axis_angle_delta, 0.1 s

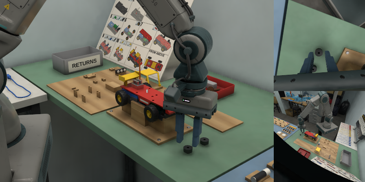R -5 -459 32, 0 1 -100, 57 82 1, 27. Base. Camera -752 -260 476, 92 -10 -39, -11 -99 -1

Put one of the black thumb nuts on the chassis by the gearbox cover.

position: 0.0 -0.1 -1.2
base: 0.0 0.0 0.0
